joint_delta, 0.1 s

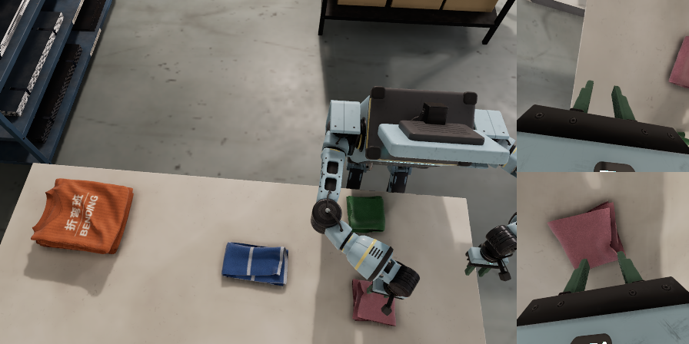R joints 116 12 -89 70 -95 99 -116, 583 -85 936, -1 -16 -99, -11 -98 16, 52. L joints 127 55 -96 119 84 -82 65, 490 239 977, 25 -2 -97, -1 -100 2, 35. Torso joints 407. Base. Camera 897 -434 2418, -45 -7 -89, -10 99 -3

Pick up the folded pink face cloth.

R488423481420482491467500
